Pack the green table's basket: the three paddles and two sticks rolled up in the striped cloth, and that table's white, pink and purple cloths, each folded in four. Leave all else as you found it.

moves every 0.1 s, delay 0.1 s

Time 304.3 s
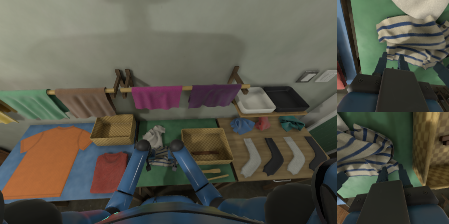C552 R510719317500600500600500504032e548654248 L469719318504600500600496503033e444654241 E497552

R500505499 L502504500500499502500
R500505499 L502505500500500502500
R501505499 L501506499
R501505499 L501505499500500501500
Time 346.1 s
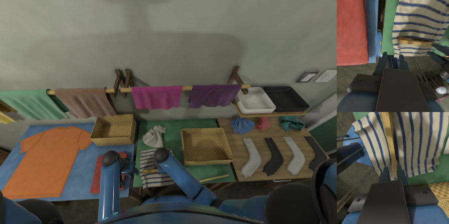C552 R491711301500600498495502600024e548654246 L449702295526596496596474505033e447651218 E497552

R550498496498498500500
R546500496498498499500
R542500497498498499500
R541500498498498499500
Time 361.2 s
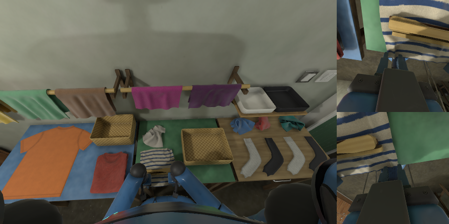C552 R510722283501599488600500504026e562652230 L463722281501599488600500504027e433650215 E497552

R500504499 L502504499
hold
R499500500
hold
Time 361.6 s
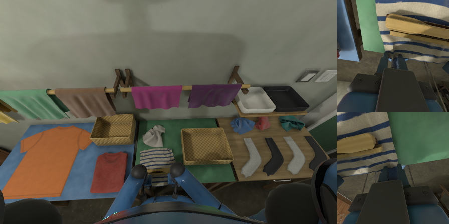C552 R510723283501599489600500504026e562652230 L464723280500599489600500503027e433650215 E497552

hold
hold
L500501500
hold
R500501500 L500501500
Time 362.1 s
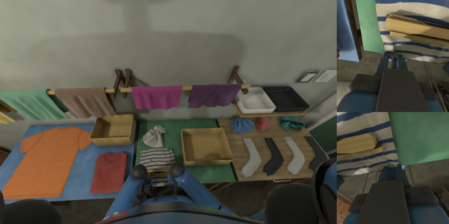C552 R510723283501599489600500504026e562652230 L464723280501599489600500503027e433650215 E497552

R500501500500500500495 L500502500500500500494
L500502500
L501502500500500500493
hold
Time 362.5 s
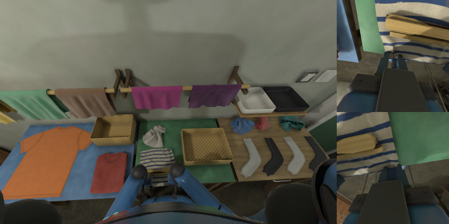C552 R510724283501599489600500504022e562652230 L464724281501599489600500503023e433650215 E497552

R500500500500500500496 L500502499500500500496
R500501500 L500501499
R500501500500500500494 L500501499500500500496
R499500500 L501502499
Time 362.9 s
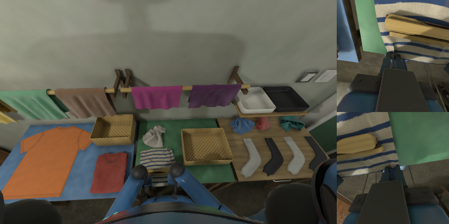C552 R510724283501599489600500504017e562652231 L464724281500599490600500503016e433650215 E497552

R499500500500500500497 L501502499500500500497
hold
R500501500500500500497 L501501500499500500497
hold
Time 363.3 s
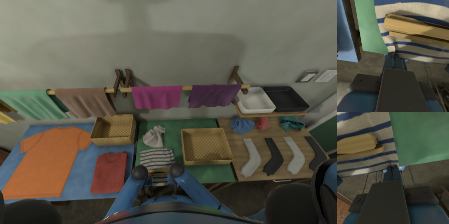C552 R509724283501599489600500504006e562652231 L465724281500600490600500503009e432650215 E497552

R499501500 L501502499500500500495
hold
hold
hold
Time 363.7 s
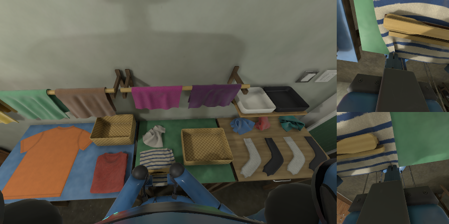C552 R509724283501599490600500504002e562652231 L465724281500600490600500503002e432650215 E497552

hold
L500501500
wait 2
R500498501499501500500 L500498501498500499500
R500495502497501500500 L499495502497500499500
R499493504496500500500 L498492504496500500500
R499492505496500500500 L498491505496500500500
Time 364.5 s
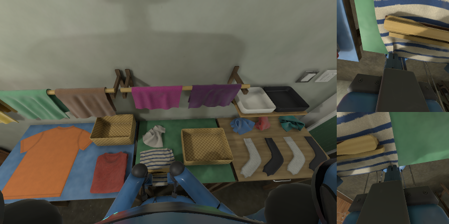C552 R509723283500599488600500503002e561652231 L465723281501599488600500503002e433650216 E497552

R500492505497500500500 L498492505496500500500
R500492504497500500500 L499493505496500500500
R500493505496500500500 L499494505496500500500
R500494506496500499500 L499494506496500500500
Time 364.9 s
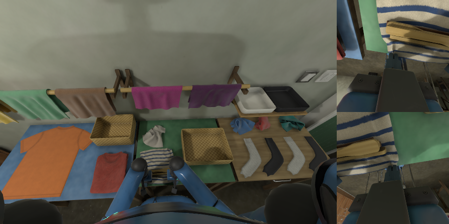C552 R509719285500598482600501503002e558653233 L464719283501598481600500503002e436651220 E497552

R500494506496500499500 L498494507496500500500
R499494508496500500500 L498494508496500500500
R499494510495500500500 L498493509495500500500
R500494511494500499500 L498493511494500500500
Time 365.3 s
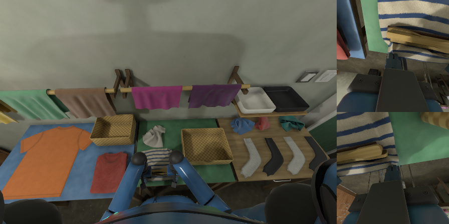C552 R509717289500597475600501503002e555653237 L463717287501597475600500504002e439653225 E497552

R500494511495500499500 L498495511494500500500
R500495510496500499500 L499496510495500500500
R500497505497500500500 L499497506
R500499501
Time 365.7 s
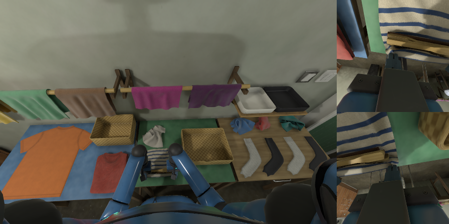C552 R508714293501595468600500503002e550654243 L463714291502594467600499504002e442654233 E497552

hold
hold
R501498501 L500498501
R500495503500500499500 L500495503
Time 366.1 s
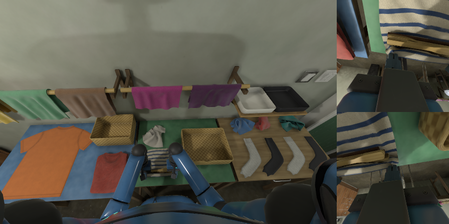C552 R508714293500595467600501503002e550654245 L463714292502594467600500504002e442654234 E497552

R500493505 L500494504
R500493505 L500493504500500501500
R500494504 L500494504
R500496504 L500496505
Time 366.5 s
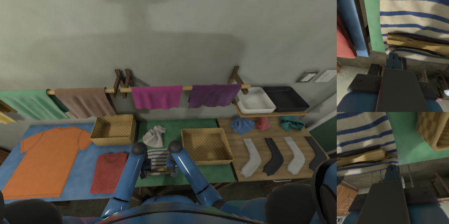C552 R508711295501595467600500503002e549654245 L463711293501594467600500504002e442654235 E497552

R500498505 L500498506
R500500506 L500499506
R500501507 L500500506
R500501508499500499500 L499501507499500500500
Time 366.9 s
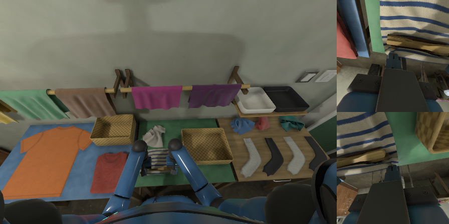C552 R508711297501594467600500503002e548654247 L463711296501594467600500504002e443654237 E497552

R500501507 L499501507
R500501506499500500500 L500501507499500500500
R500502507499500500500 L500503506
R500504507499500500500 L500504506499500500500
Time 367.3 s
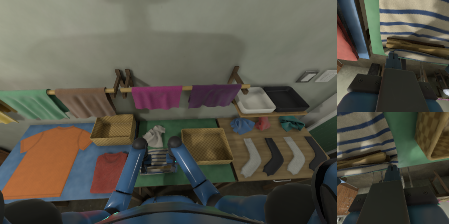C552 R508711301502594466600500503002e547653251 L463711299501594466600500504002e444654241 E497552

R500505506499500500500 L499504507498500500500
R499505506498500500500 L499505506498500500500
R500504505 L500505505
R500503504499500499500 L500504504499500500500
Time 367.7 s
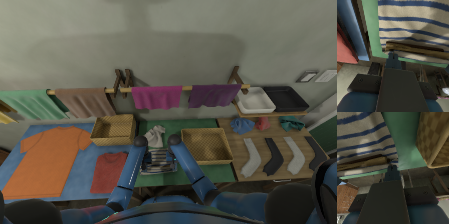C552 R508714303501593463600500503002e545653254 L463714301501593463600500504002e445653245 E497552

hold
R500500500500500500500
hold
hold
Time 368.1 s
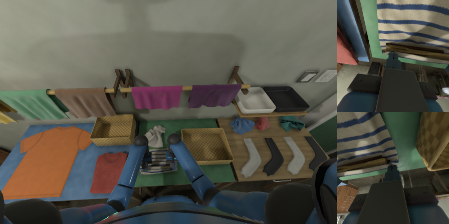C552 R508714304502593463600499503002e544653256 L463714302501593462600500504002e445653247 E497552

hold
hold
R500500500500500500520 L500500500500500500520
hold
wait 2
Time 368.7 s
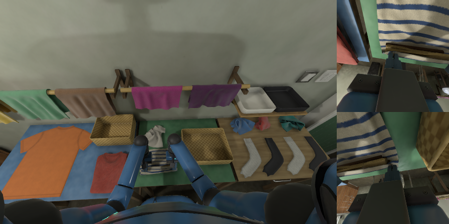C552 R508714304502593463600499503007e544653256 L463714302501593463600500504010e445653246 E497552

hold
hold
hold
hold
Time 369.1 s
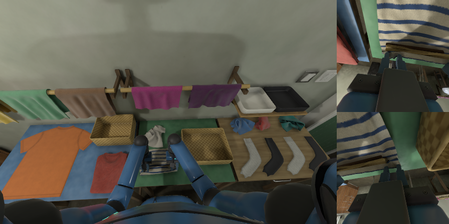C552 R508714304502593463600499503022e544653256 L463714302501593463600500504022e445653246 E497552

R501495503502500501500 L499495502502500500500
R501491505503500501504 L498490505503500500504
R501490506504499500500 L498489506504500500500
R500490508505499500505 L497490507505500500506
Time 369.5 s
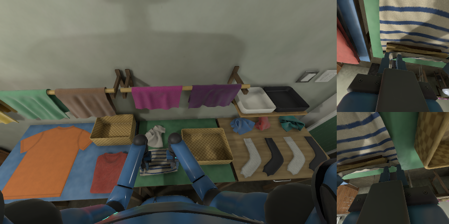C552 R508712306501594466600500503022e545653255 L462712304501594466600500504022e445653246 E497552

R499492511506500501500 L496493510506500501500
R498495514507500501505 L496495514507500501500
R497496517508500500500 L496496517508500500500
R496496519509500500500 L495496519509500500500
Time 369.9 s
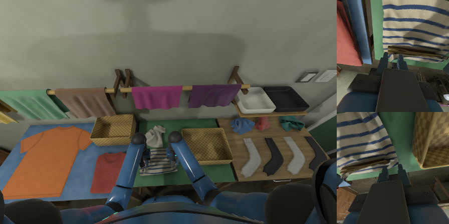C552 R508709310501596474600500504029e545653255 L461709308501596474600500504028e445653245 E497552

R496497520509500501500 L495497520509500501500
R496498518508500501500 L495498519508500501503
R497498515507500500500 L496498516507500500500
R497498512505500500500 L497498512505500500500
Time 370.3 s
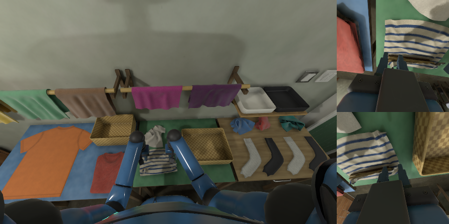C552 R506708319500599488600500504029e544653256 L459708318500599488600500504028e445653246 E497552

R498499506503500500500 L498499507503500500500
hold
R500500500
hold
hold
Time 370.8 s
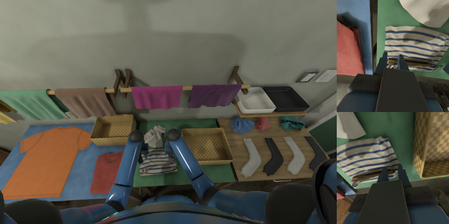C552 R506707322500600492600500504029e543652257 L458707320501600491600500504031e444653247 E497552

hold
R499503508 L498502507
R497506517 L495506514500501501497
R495507524 L493508519
R494509526500501500497 L493509522500500500500
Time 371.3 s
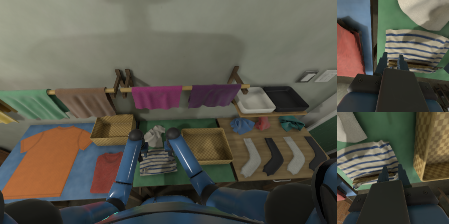C552 R505708325500600491600500504029e542652260 L457708323500600491600500504031e445653250 E497552

R495510524500501500497 L494510520
R496511519 L495511516
R497513513500500500497 L496513511
R498515509 L497515507500500500500
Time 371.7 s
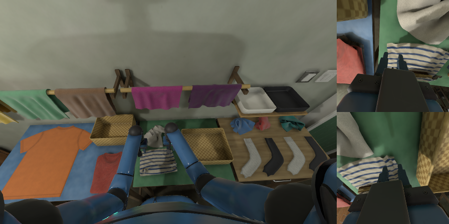C552 R503713336500600491600500503026e538649269 L454713332500600491600500503028e445652257 E497552

R499514506499500500500 L498515505499500500500
R499513504 L499513504
R499508503 L500507503
R500502501
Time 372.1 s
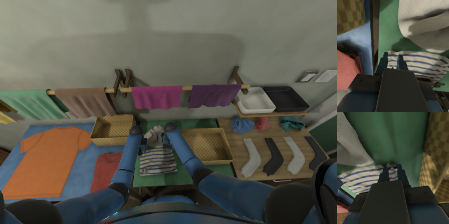C552 R502720339501599489600500503026e536647274 L453720335500599490600500503028e445651262 E497552

hold
hold
L500500499
hold
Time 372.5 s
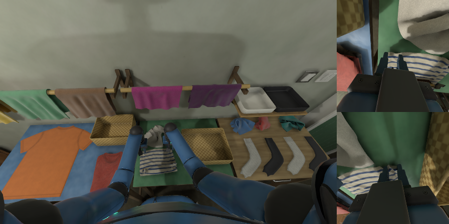C552 R502721339500599490600500503026e536647275 L453720335500599490600500503028e446651262 E497552

R500501500 L500501500
R500502499 L500502501
R500503499501500501500 L500504501
R500504499 L501505501
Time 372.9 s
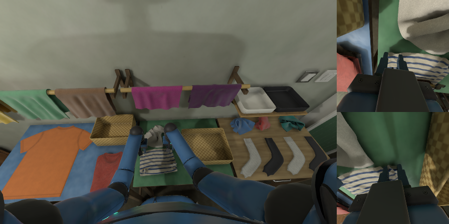C552 R502721339501599490600500503026e536647274 L453721335500599490600500503028e446651262 E497552

R500505499501499500500 L501505501501500500500
R500504499 L501504501
R500503499 L500503500
hold
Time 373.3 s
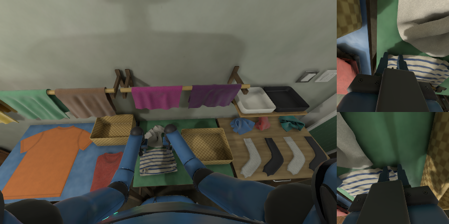C552 R502723339500600491600500504026e536647274 L454723335500600491600500503028e446650263 E497552

L500500500500500500497
L500499500500500500509
hold
hold
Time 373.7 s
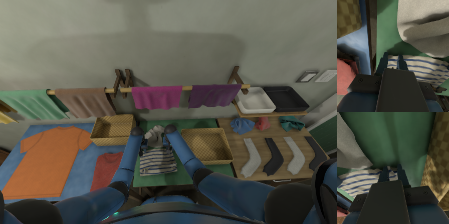C552 R502723339500600491600500504026e536647274 L454723336500600491600500503025e446650263 E497552

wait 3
L500501499
R501501499
L500502500
L500502500
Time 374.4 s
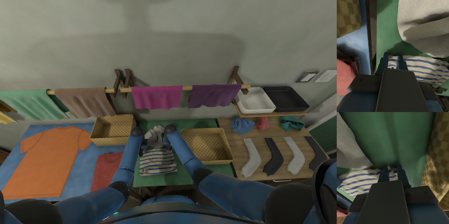C552 R502724339500600491600500504026e536647274 L454724335500600491600500503027e446650263 E497552

R499500500500500500496 L501502500500500500495
R499501500
R499501500500500500490 L501501499500500500490
R499500500500500500496 L501501499
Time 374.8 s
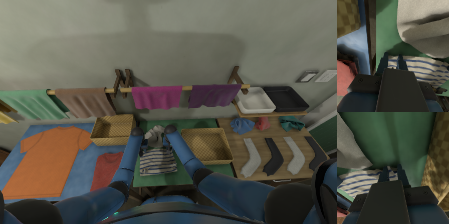C552 R502724339500600491600500504023e536647274 L454724336500600491600500503023e446650263 E497552

R499500500500500500497 L501502500500500500497
R499501500 L502502500
R499501500500500500494 L501502499500500500497
R499502500 L501502499
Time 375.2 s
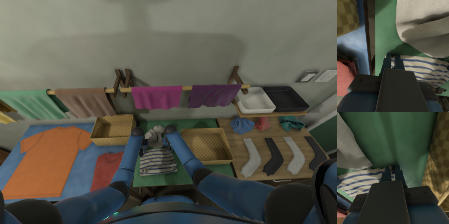C552 R502724339500600491600500504013e536647274 L454724336500600491600500503013e446650263 E497552

R499502500500500500497 L501502499499500500497
hold
L501502500500500501497
R499502499
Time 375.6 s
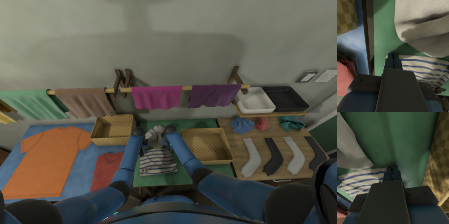C552 R501724339500600491600500504007e535647274 L455724336501600491600500503006e446650263 E497552

L501502499
L502502499
R500502500
L501503500
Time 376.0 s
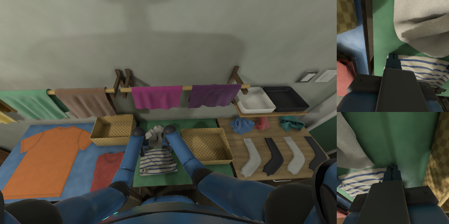C552 R501724339500600491600500504007e535647274 L456724336500600491600500503002e446650263 E497552

hold
R500501500 L500502500
hold
hold
R500498498501500500500 L500499498501499500500
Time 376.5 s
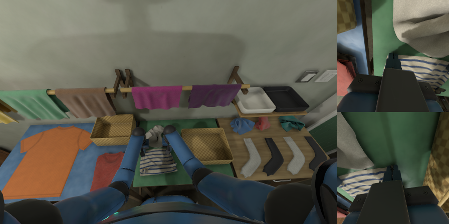C552 R501724339500600491600500504007e535647274 L456724336500600491600500503002e446650263 E497552

R501495497502500500500 L500495496502499500500
R501491496503501500500 L500492495503500500500
R500489496504501500500 L501490495504500500500
R501489495505500500500 L501489494504500500500
